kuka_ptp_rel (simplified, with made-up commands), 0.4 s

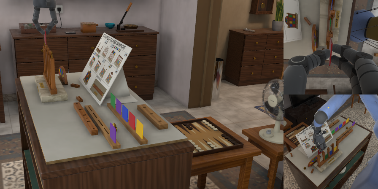R joints 125 14 -105 119 -68 29 14, 559 77 305, -5 -1 -100, -100 -2 5, 0, tips 0 -11 176, 15 11 178, -15 9 178. Torso joints 686. Base. Camera 349 -1748 610, 36 87 -34, 93 -37 4

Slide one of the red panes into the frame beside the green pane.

PTP_REL {A1 -1.14, A2 -0.03, A3 -0.55, A4 0.40, A5 0.29, A6 -1.51, A7 0.18}
GRIP(0.1)
